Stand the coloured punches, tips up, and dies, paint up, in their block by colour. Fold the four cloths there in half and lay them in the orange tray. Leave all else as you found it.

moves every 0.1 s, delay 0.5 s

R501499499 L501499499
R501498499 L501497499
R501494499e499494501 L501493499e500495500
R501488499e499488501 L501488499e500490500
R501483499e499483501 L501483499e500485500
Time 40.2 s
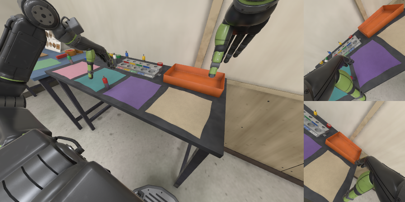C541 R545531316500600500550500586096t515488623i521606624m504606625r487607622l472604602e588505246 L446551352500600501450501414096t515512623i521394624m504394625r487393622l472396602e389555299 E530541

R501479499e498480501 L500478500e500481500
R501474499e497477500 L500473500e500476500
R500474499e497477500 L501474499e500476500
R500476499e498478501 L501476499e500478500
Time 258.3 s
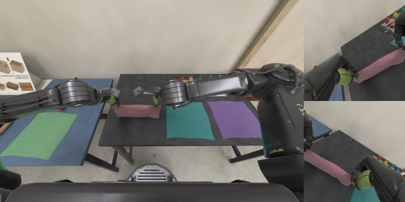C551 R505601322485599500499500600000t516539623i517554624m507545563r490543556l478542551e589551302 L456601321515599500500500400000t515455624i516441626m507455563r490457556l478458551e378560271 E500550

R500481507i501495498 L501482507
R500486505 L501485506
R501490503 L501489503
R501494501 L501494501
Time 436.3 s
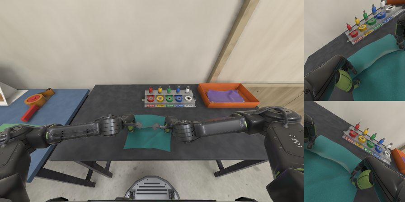C546 R520637317485599500505500600000t515539623i517555624m507545563r490543556l478542551e602576291 L472637321514599499495499400004t516469623i517444622m506456566r491460558l479461553e390587278 E500546

Lr500499499l500499499
Lt500494499i501504499r500499499
hold
hold
Lt500494498i501505499
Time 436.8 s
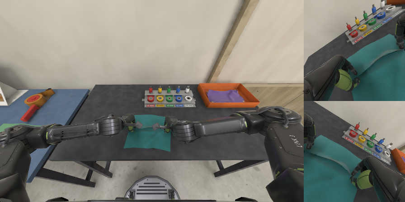C546 R520637317485599500505500600000t515539623i517555624m507545563r490543556l478542551e602576291 L472637321514599499495500400002t516468623i517446623m506455563r490459557l478459552e390587278 E500546

hold
hold
Lt500495499i500505499
Li500505498
Lt500494499
Lt500495499i500504499
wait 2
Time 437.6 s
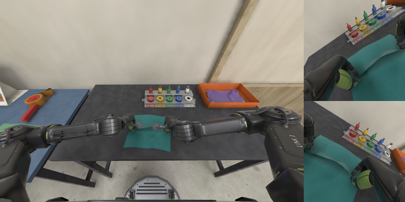C546 R520637317485599500505500600000t515539623i517555624m507545563r490543556l478542551e602576291 L472637321514599499495500400000t516465623i517448624m506455563r490458556l478458551e390587278 E500546

Lt500495499i500503499
L500499499i501504499
R500498500 L500497499
R500496500 L500495499t501494498
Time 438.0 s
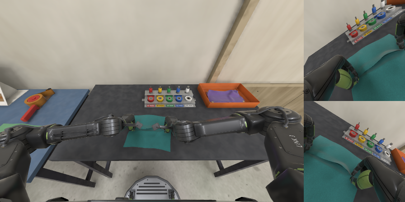C546 R520637317485599500505500600000t515539623i517555624m507545563r490543556l478542551e602576291 L472637321514599499495500400000t516462623i517452623m506455563r490458556l478458551e390587278 E500546

R500493499t501507498 L500492499t501493498i501506498
R500490499 L500490499
R500489499 L500490499r499499500
R500489499 L500490499t500502501i499497501m500500502r500500502l501501502
R501489499 L500489499t500498501i499500500m500501511r500502510l501503509
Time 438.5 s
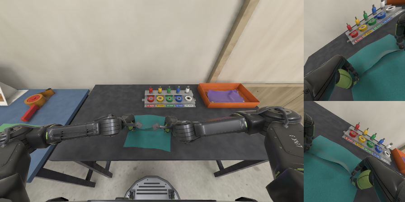C546 R520636317485599500505500600000t515540623i517555624m507545563r490543556l478542551e602576291 L472636321514599499495500400000t515462623i518451624m506455563r490458556l478458551e390586278 E500546

R501490500 L500490500t500497501i499498501m500501511
R500493499 L500493499t500495500
R500495499 L500495499
Lt501494498i501505498l500500499
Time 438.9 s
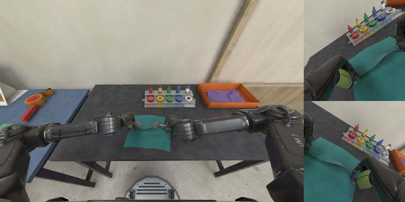C546 R520633317485599501505500600000t515541623i517555624m507545563r490543556l478542551e602574291 L472633320514599499495500400000t515462623i518451624m506455563r490457556l478458551e389585279 E500546

Lt502490497i502510497m500500497r500500497l500500498
Lt501494498i501507498l501500497
Lt501496499i501505499m500500497r500500497
Lt501496499m500500497r500500497l501500497
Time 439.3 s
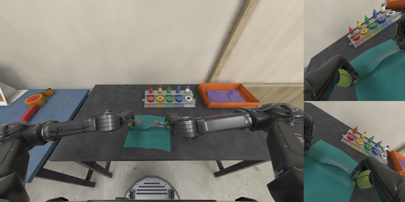C546 R520630316485599500505500600000t515541623i517555624m507545563r490543556l478542551e602572292 L472630320514599499495500400000t515461625i517448626m506456574r490459566l479461560e389584279 E500546

Lm500500497l500499498
Lt501496499i500501500m500500499r500499499l500499499
Lm500500501r500500501l500499501
Lt500495499m500500503r500500502l500500502
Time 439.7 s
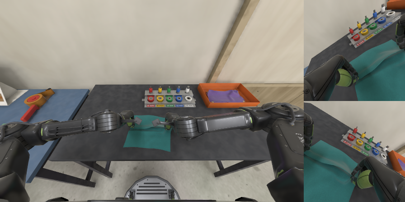C546 R520629317485599501505500600000t515541623i517555624m507545563r490543556l478542551e602572292 L472629320514599499495500400000t515460624i517449625m506456571r490459563l479461557e389584279 E500546

Lt501494498i501504498m500500501r500500501l500500501
Lm500500499r500500499
Lm500500498l500500499
Li500504499m500500498
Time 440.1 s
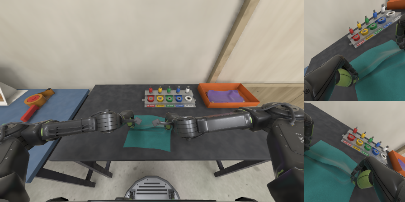C546 R520629317485599501505500600000t515541623i517555624m507545563r490543556l478542551e602572292 L472629320514599499495500400000t515461625i517449626m506456569r490459561l479460555e389584279 E500546

Ll500500499
Lt500496499
Lr500499499
hold
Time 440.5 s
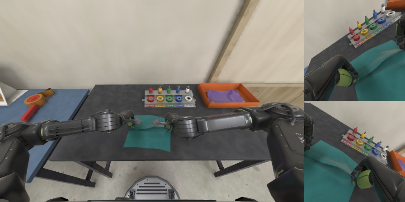C546 R520629317485599501505500600000t514541623i517555624m507545563r490543556l478542551e602572292 L472629320514599499495500400000t515459624i518448625m506456570r490459562l479460557e389584279 E500546

hold
hold
Lt501496498
hold
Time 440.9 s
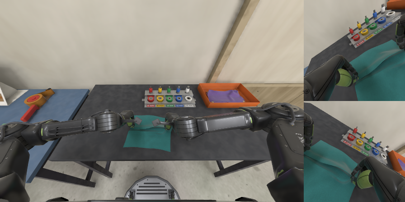C546 R520629317485599501505500600000t514541623i517555624m507545563r490543556l478542551e602572292 L472629320514599499495500400000t514460624i517449626m506456568r490458561l478460555e389584279 E500546

hold
Li501503499
Rm500501499
Rt501502499i500497499m500500501r500499501l500500501 Lt500499500i500500499r500500501
R500500499t501494501i499505501m499500504r500499502l501498503 L500498500t500508500i499491501m500500503r499500502l501500502
R500501500501500500500t500486501i498512501m499500507r500497506l501497505 L500497501501500500500t500516500i498482501m500500505l501501504
R500502500t500485501i498513501m500499509r500498506l501499505 L500497501t500516500i498482500m500500505r500500502
R500502500501500500500t500489501l500499503 L500497501501500500500i499489499m500500502r500500502l500500502
R500502499m500499504l500500502 L500497501t500504500m500500501r500500502l500500501
R500502499501500500500r500500502l500500502 L500497501501500500500i499499500
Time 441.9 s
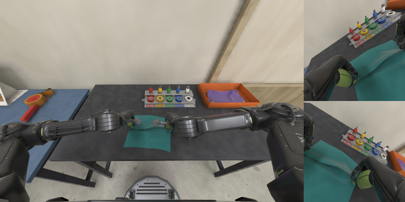C546 R520629317485599501505500600000t515539623i516557625m506545565r490542558l478540553e602572292 L472629321514599499495500400000t514463624i517444626m506456570r490459562l479460556e389584279 E500546

R500502500m500500501r500500502 L500497501r500501501
R500502500501500500500m500500501r500500502l501500502 L500497501501501499500r500501501
R501502500r500500502 L500498502
L500498501501500500500t500499500
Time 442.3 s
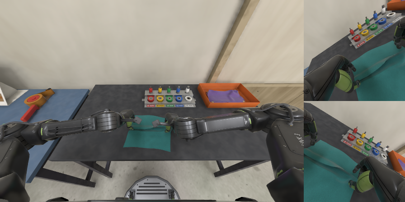C546 R520630317485599502505499600015t515526624i515568625m507544573r490540563l478539557e602573292 L472628321514599500495501400018t514476624i516430625m507456573r490459564l479461559e389583279 E500546

R500500500501501499500 L501498500r500500501
R500500499 L501498499501500500500
R500500499
hold
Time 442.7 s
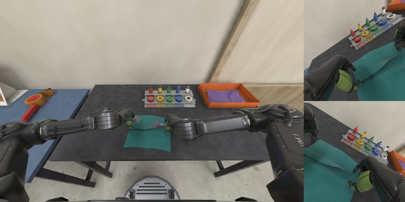C546 R520632317485599503505498600016t515525625i515569625m507543574r490540565l479539559e602574291 L472628322515599501494502400019t514477624i515429626m507456574r490460565l479461560e389583279 E500546

hold
hold
hold
hold
